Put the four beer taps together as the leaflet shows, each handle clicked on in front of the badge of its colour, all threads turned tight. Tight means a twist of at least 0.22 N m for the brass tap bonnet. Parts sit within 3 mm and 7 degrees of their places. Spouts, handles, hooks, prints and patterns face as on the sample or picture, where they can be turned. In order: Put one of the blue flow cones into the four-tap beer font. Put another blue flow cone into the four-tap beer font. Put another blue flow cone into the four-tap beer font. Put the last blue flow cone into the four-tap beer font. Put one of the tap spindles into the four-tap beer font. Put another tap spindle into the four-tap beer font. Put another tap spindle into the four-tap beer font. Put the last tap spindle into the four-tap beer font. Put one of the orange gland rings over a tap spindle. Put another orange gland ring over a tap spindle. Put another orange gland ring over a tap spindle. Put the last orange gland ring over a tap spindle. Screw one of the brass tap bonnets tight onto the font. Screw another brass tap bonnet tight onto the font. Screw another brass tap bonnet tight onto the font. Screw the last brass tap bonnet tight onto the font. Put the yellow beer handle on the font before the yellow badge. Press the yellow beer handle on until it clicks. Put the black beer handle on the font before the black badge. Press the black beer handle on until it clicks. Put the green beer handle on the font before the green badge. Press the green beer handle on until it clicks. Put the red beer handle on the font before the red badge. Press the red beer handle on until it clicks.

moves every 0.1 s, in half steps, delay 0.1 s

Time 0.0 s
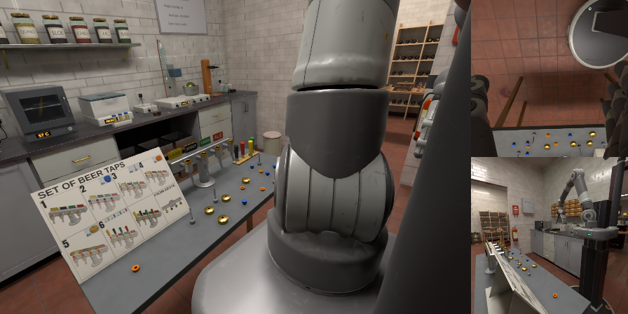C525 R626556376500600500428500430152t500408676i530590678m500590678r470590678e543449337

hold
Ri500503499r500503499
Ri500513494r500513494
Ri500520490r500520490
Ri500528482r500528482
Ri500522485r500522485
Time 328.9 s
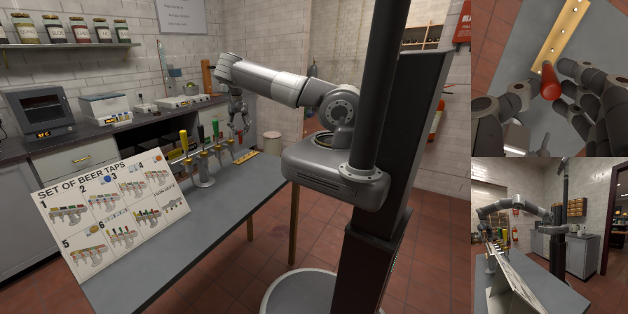C525 R501599555503600500597497476023t500477675i530517677m500524679r470516677e497513460

R468416434498492498500
R464416438498492500500
R466414440498492500500
R468416438498492498500t500506498i500499500m500491497r500499500
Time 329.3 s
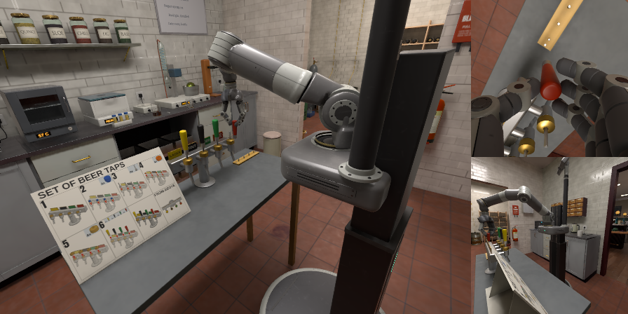C525 R494580541503600500598497482023t500477676i530517677m500523679r470515677e495499445

R472420430498490498500
R479428421498490500500e509452424
R489438417498494500500
R497454416498496498500
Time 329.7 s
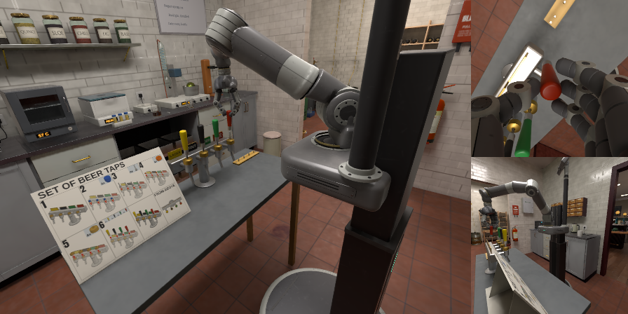C525 R488564525503600500599497489023t500477676i530516677m500523679r470514677e497487429

R502474428
R503492450498498498500
R502502474
hold
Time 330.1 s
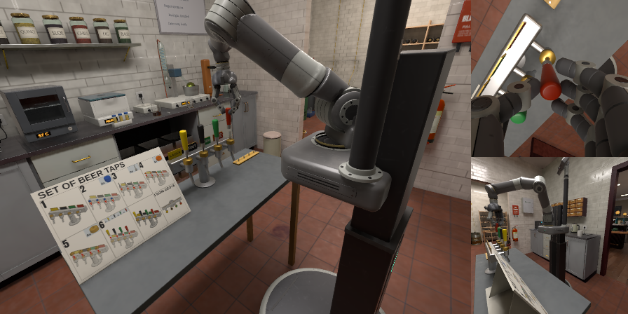C525 R489559511504600500600496491023t500477676i530516677m500523679r470514677e499480415

hold
hold
R498502498500500496500
R496504496500500492500
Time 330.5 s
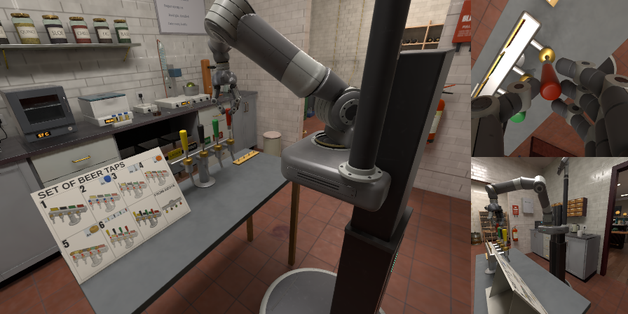C525 R489559511505600500599495491023t500477676i530516677m500523679r470514677e499480414

R496510498
R498516500
R502518500
R502514500
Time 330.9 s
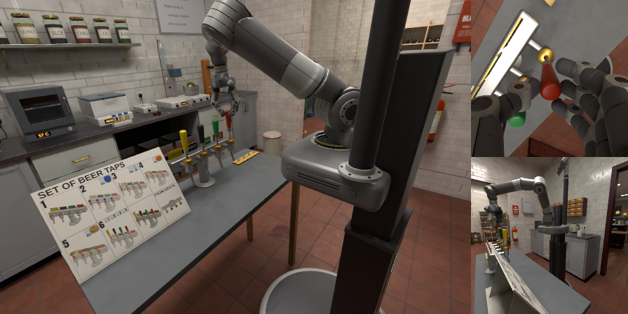C525 R488562511508600500599492491023t500477676i530516677m500523679r470514677e498483414

R500508500
hold
hold
hold
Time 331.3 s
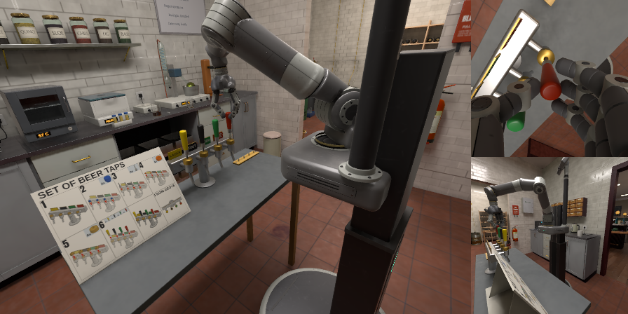C525 R488564511508600500599492491023t500477676i530516677m500523679r470514677e497483414

R500506500t500505499m500493498
R500512500t500502499m500497499
R502518500t500499500i500501500m500501500r500501500
R502526500t500498500i500503500m500502500r500503500
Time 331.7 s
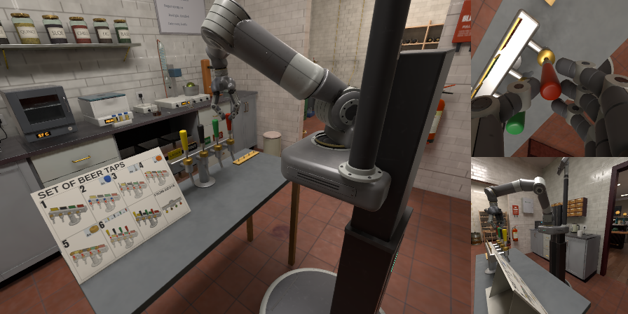C525 R488565511508600500599492491024t500476676i530516677m500524679r470514677e497484414

R502550500500500506500t500496500i500504500m500503500r500504500
R502572500501500512500t500495500i500505500m500504500r500505500
R504580502501500510500t500489500i500514501m500510499r500516501
R504578500500500508500t500491500i500513501m500508499
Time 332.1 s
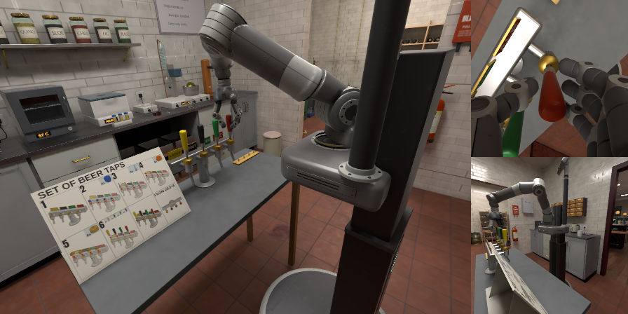C525 R489578511503600500600497491032t500472676i530520677m500527679r470519677e495487414

R502562500i500511501m500505499r500512501e484530505
R500544500
R500528500502500500500
R500520500
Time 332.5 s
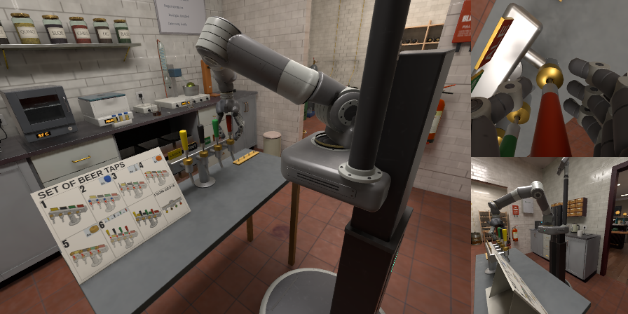C525 R489591511500600500600500491046t500465676i530533678m500534678r470532678e491493416

R500518500r500501500
R500518500
R500524498
R500528498
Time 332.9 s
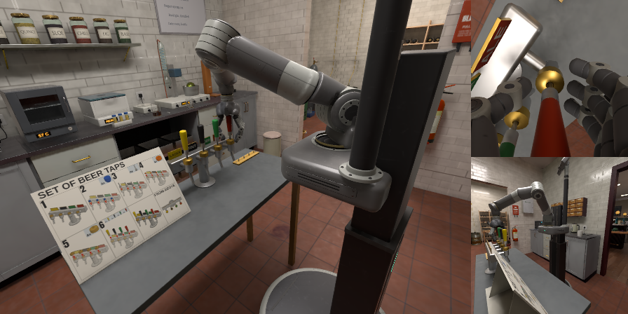C525 R489593511500600501600500491046t500464676i530533678m500534678r470533678e490495416

R500528498
R500528498
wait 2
R500502498t500498500i500503500m500502500r500502500
R502472496
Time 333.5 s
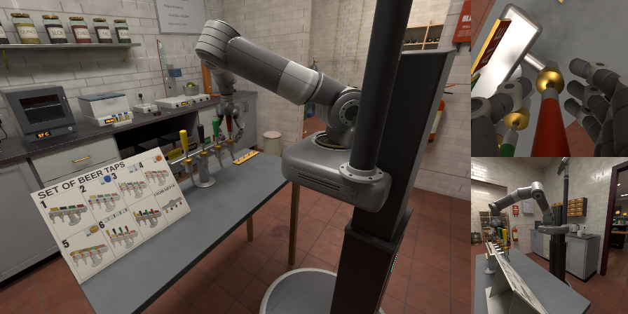C525 R489593511500600501600500491046t500464676i530533678m500534678r470533678e490495417

R504436496i500502500r500502500
R508404492
R515396487
R521402483e536448474
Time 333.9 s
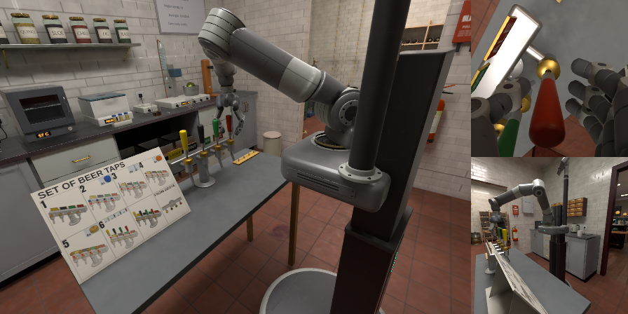C525 R490580510500600500600500491049t500463676i530535678m500535678r470535678e495488414

R532410472e538450468
R544418463e542450462
R553440459
R553464457
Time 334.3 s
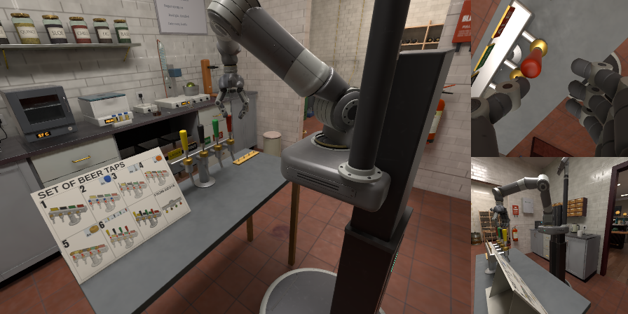C525 R496560504500600501600501491050t500462676i530535678m500535678r470535678e503476406

R540478466
R527486478
R515496489
R504500498
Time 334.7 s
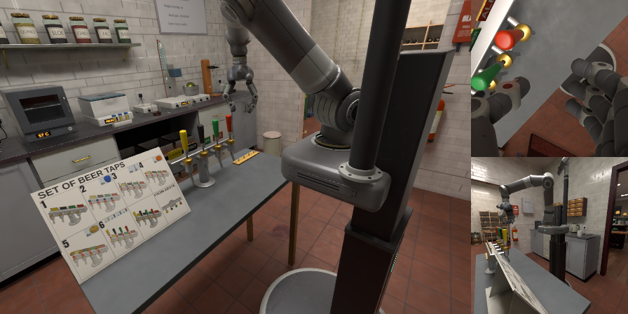C525 R506554497499600501600501491050t500462676i530535678m500536678r470535678e510470399

hold
hold
hold
hold
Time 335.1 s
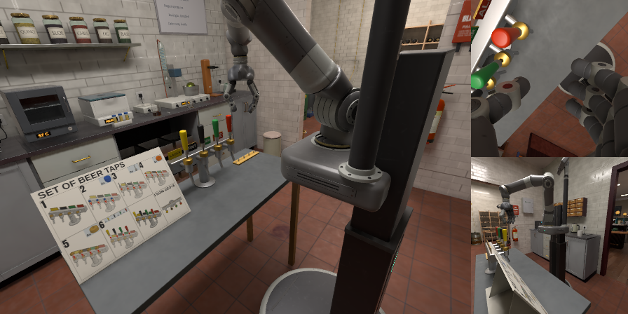C525 R506554496500600500600500491050t500462676i530535678m500536678r470535678e510470399

hold
hold
hold
hold
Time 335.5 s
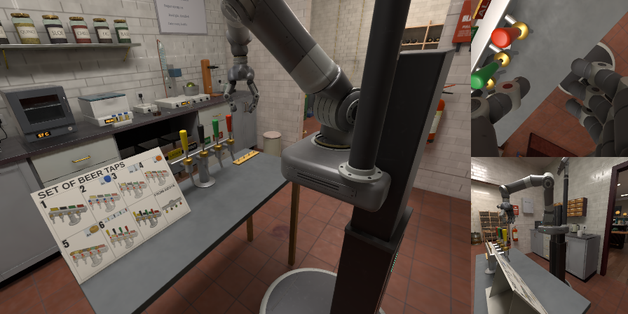C525 R506554496500600500600500491050t500462676i530535678m500536678r470535678e510470399

hold
hold
hold
hold
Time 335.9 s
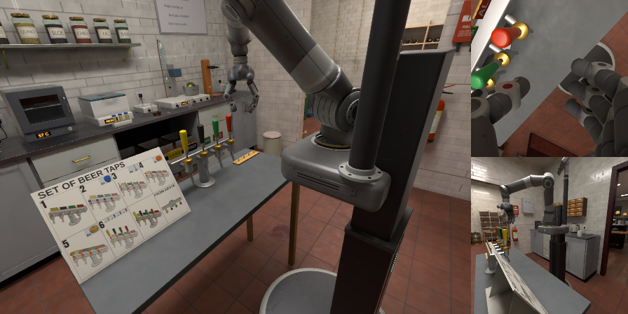C525 R506554496500600500600500491050t500462676i530535678m500536678r470535678e510470399

done
